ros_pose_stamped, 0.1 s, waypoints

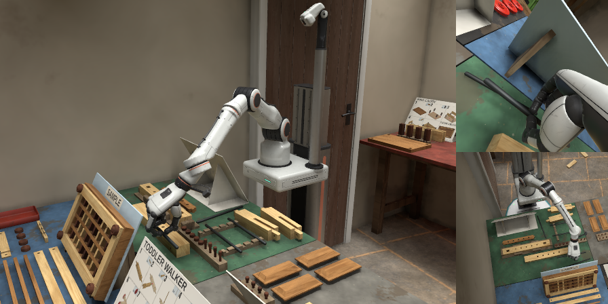R 800 272 857, 1 -17 -99, 100 -4 2, 0, tips 24 52 155, 26 78 157, 9 64 88, -14 61 79, -31 59 72. Base. Camera 1351 1583 1595, -52 -81 -29, -84 54 0
pose: {position: {x: 0.7995, y: 0.2716, z: 0.8566}, orientation: {x: 0.721, y: 0.688, z: -0.056, w: 0.065}}
gripper: {position: 0.0000}
thumb: {thumb_x: 0.0242, thumb_y: 0.0518, thumb_z: 0.1545}
index: {index_x: 0.0260, index_y: 0.0784, index_z: 0.1568}
middle: {middle_x: 0.0093, middle_y: 0.0637, middle_z: 0.0884}
ring: {ring_x: -0.0142, ring_y: 0.0613, ring_z: 0.0792}
little: {little_x: -0.0311, little_y: 0.0593, little_z: 0.0718}
base: {forward: 0.0000, left: 0.0000, turn_left: 0.000}

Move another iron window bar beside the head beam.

pose: {position: {x: 0.7896, y: 0.3175, z: 0.8388}, orientation: {x: 0.709, y: 0.701, z: -0.053, w: 0.061}}
thumb: {thumb_x: 0.0247, thumb_y: 0.0606, thumb_z: 0.1505}
index: {index_x: 0.0272, index_y: 0.0703, index_z: 0.1524}
ring: {ring_x: -0.0143, ring_y: 0.0615, ring_z: 0.0784}
little: {little_x: -0.0302, little_y: 0.0586, little_z: 0.0728}
base: {forward: 0.0002, left: 0.0002, turn_left: 0.000}
